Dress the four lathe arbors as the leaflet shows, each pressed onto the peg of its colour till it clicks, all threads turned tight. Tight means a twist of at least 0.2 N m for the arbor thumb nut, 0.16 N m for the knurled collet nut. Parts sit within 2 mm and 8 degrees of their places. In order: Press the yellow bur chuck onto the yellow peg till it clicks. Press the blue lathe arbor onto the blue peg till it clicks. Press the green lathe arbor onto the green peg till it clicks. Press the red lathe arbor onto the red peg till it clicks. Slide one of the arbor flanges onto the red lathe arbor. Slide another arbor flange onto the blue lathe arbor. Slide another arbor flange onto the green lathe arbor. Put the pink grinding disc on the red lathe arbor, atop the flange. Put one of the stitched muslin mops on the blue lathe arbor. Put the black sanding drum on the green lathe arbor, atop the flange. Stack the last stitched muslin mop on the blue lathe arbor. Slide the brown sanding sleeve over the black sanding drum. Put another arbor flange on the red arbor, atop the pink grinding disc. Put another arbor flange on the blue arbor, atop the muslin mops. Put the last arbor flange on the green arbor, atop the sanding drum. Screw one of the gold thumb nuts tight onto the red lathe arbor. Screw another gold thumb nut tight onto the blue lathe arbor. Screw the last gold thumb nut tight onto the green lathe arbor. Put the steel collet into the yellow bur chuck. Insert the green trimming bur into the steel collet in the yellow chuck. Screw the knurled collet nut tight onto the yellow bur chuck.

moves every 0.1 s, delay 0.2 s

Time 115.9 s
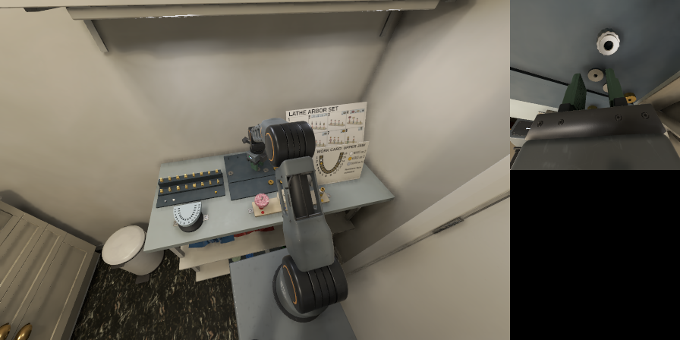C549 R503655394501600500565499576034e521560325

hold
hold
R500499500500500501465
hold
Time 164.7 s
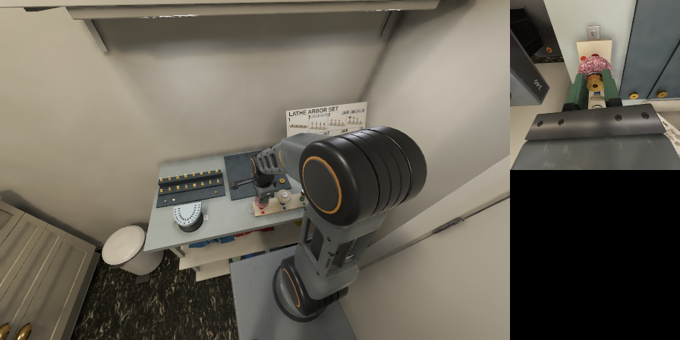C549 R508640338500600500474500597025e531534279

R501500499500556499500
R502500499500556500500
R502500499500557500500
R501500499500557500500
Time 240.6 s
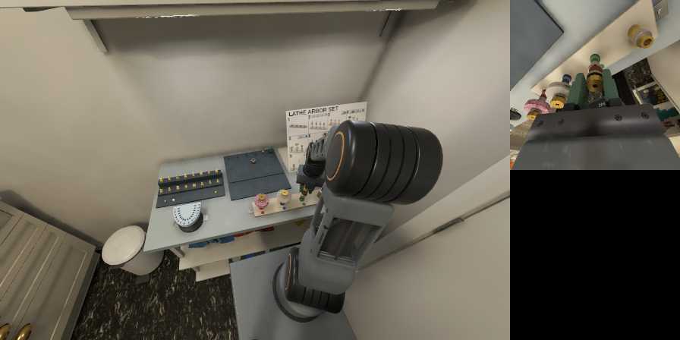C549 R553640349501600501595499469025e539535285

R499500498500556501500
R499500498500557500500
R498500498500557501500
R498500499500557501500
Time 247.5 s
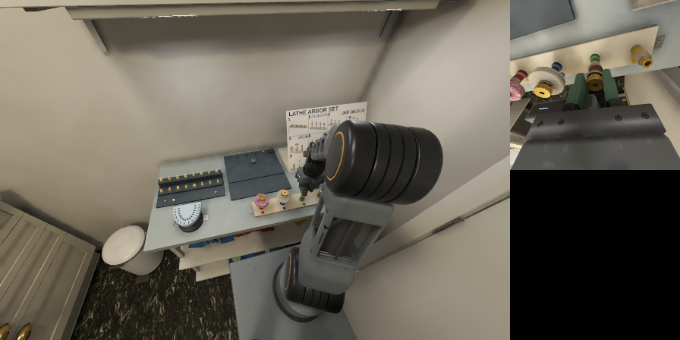C549 R553640349501600500598499520026e540535286

R500501497499556501500
R499501498499557501500
R499501498500557501500
R499501498500557501500
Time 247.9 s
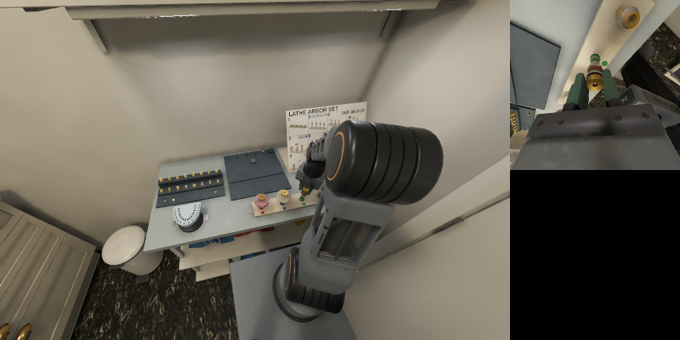C549 R553640349501600500581500441026e540535286

R498501498500556500500
R498501499500556500500
R498501499500557501500
R498501499500557501500
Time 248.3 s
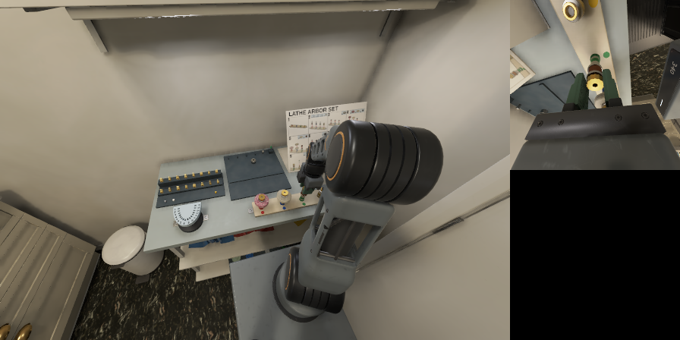C549 R553640349501600500510500401026e540535286

R499501499500557501500
R499501500500557500500
R499501500500557500500
R499501500500553500510
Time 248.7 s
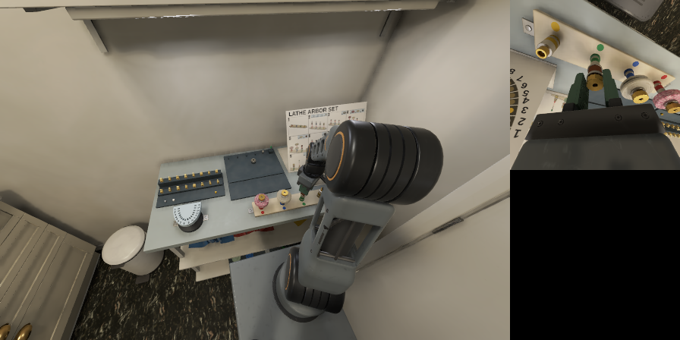C549 R553640349501600500433500425026e540535286

R499501500500534500508
hold
hold
hold
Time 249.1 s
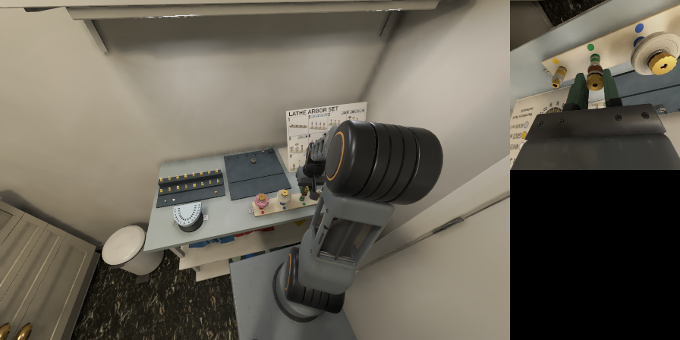C549 R553640348501600500400501497026e540535286

hold
hold
hold
hold
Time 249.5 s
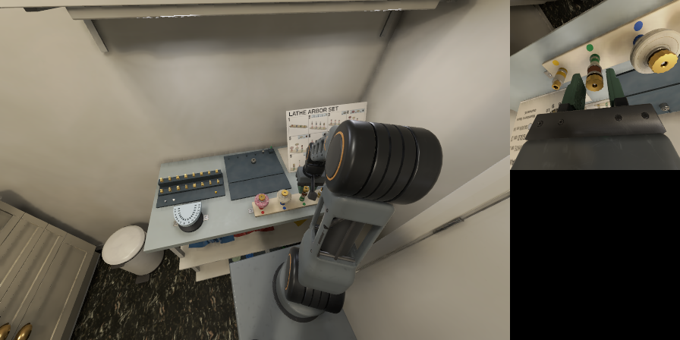C549 R553640348501600500400501498036e540535286

hold
hold
R500500500500477500500
R500500500500454500500
R500499500500444500500
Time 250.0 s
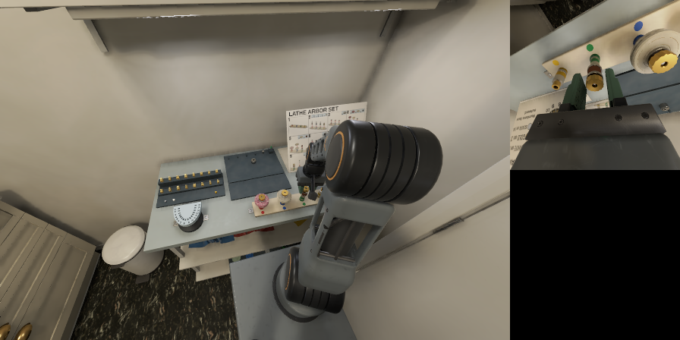C549 R553640348501600500400501495034e540535286

R500499500500444500500
R501500500500443500500
R501500500500443500500
R500500500500443500500
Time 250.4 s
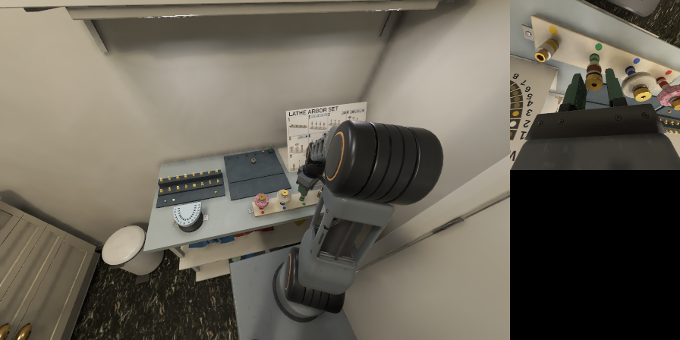C549 R553640348501600500428500431034e540535286

R500500500500444500500
R500500500500444500500
R500500500499443500500
R500500500499443500500
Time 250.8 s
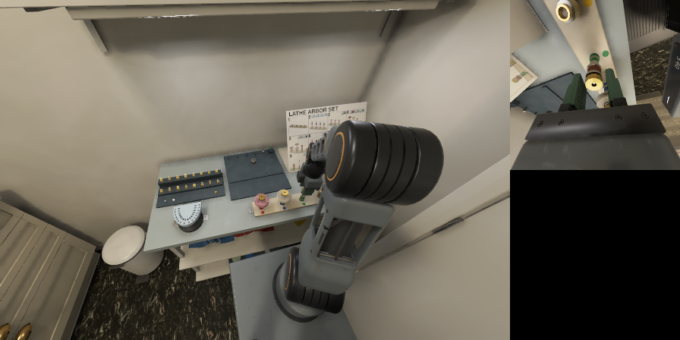C549 R553640348501600500513500401034e540535286

R500500500500443500500
R500500500500443500500
R500499500500443500500
R500500501500444500500
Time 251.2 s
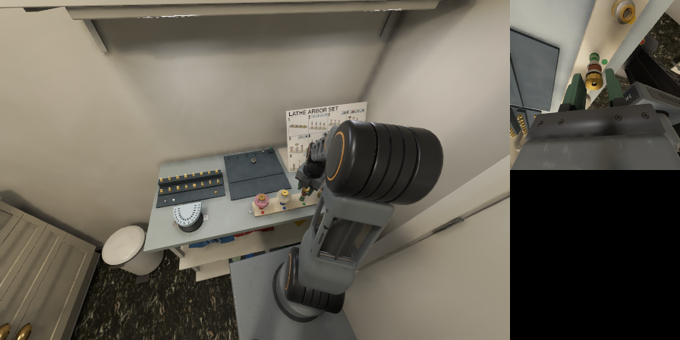C549 R553640348500600500583500444034e540535286

R500500500500444500500
R500500500500443500500
R500500500500443500500
R500500500500443500500
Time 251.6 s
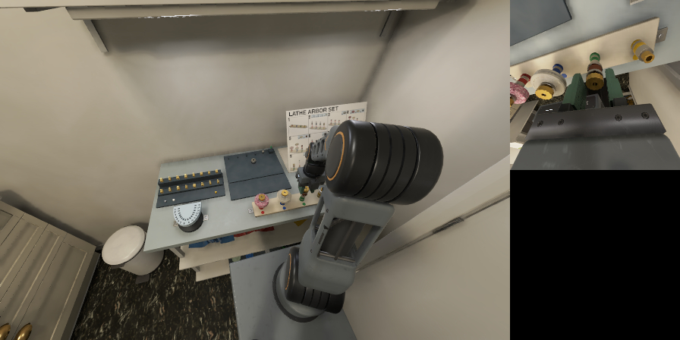C549 R553640348500600500597500523034e540535286

R500500500500443500500
R500499500500443500500
R500499500500444500500
R500500500500444500500
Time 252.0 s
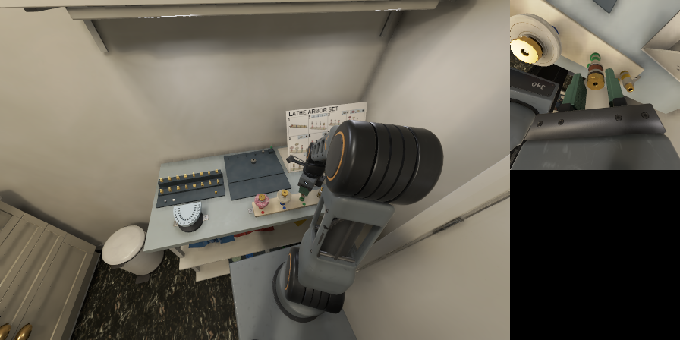C549 R553640348500600500548500588034e540535286

R500500500500443500500
R500500500500443500500
R500500500500443500500
R500500500501444500500
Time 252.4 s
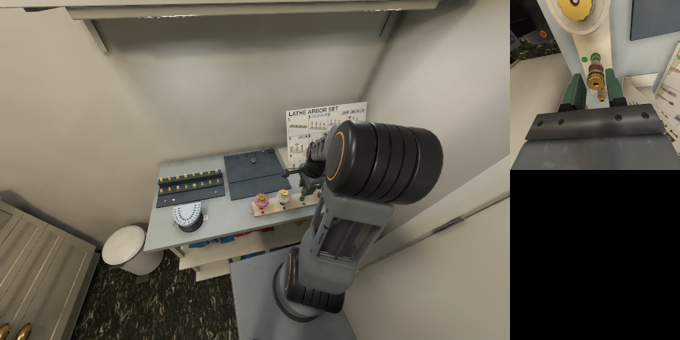C549 R553640348500600499477501597034e540535286

R500500500501447500500
R500500500500467500500
R500500500500487500500
R500500500500498500500
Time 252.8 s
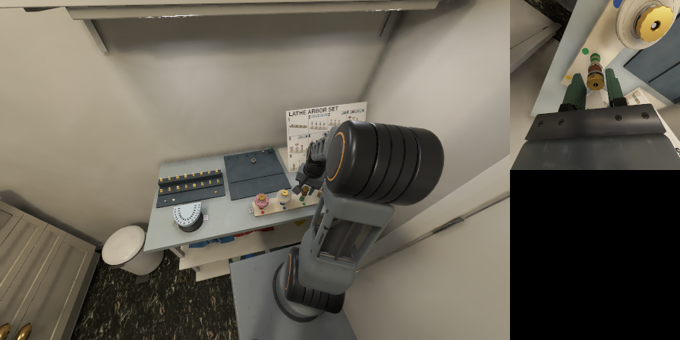C549 R553640348500600500410500544034e540535286

R500500500500500500466
hold
hold
hold
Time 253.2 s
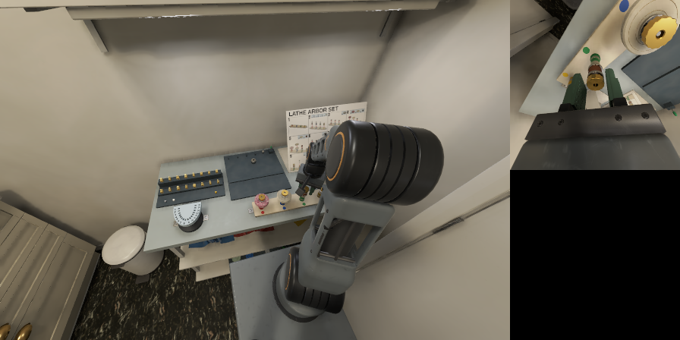C549 R553640348500600500408500539033e540535286

hold
hold
R500499500500504500500
R500500500500522500500
R500500500500542500500
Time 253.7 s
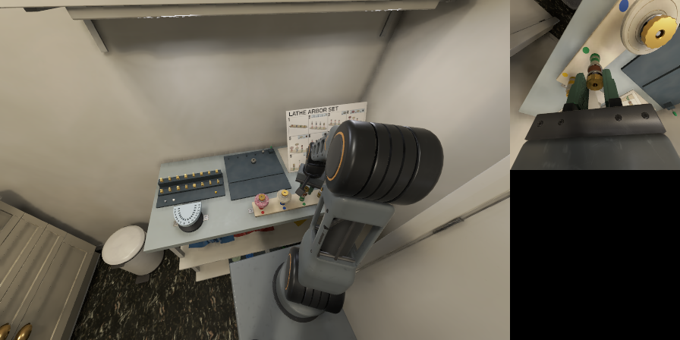C549 R553640349500600500408500539025e540535286

R500500500500551500500
R501500500500553500500
R501500499500553500500
R501500499500553500500
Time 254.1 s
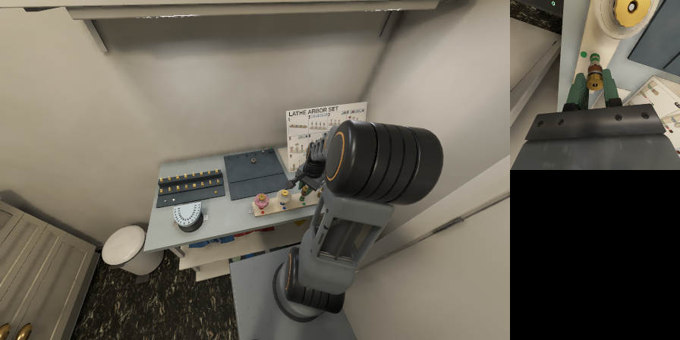C549 R553640349500600500439500579025e540535286

R501500499500553500500
R501500499500553500500
R501500499500553500500
R501500499500553500500
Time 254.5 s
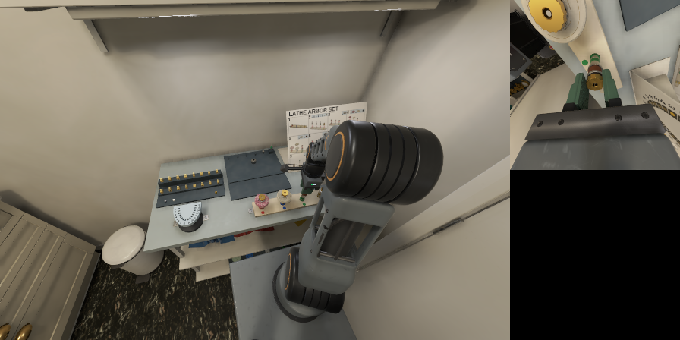C549 R553640349500600500503500600025e540535286

R501500498500554500500
R500500498500554500500
R500500498500553500500
R500500498500553500500
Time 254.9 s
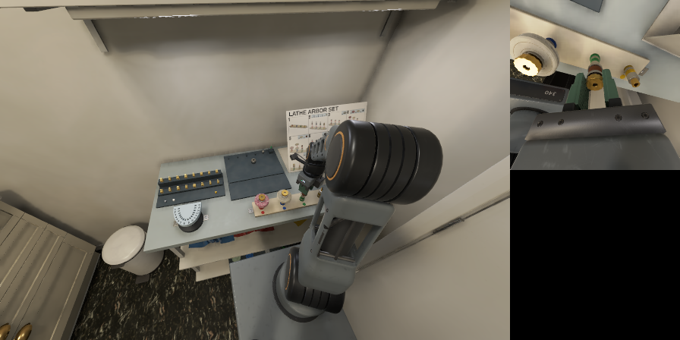C549 R553640349500600500579500561025e540535286

R500500498500553500500
R500500498499553500500
R500500498499553501500
R500500498500553501500
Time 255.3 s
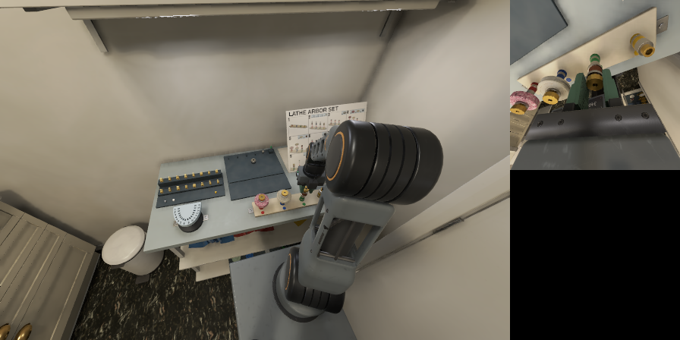C549 R553640349501600501599499488025e540535286

R499500498500554500500
R499500498500553500500
R499500498500553501500
R499500498500552501500
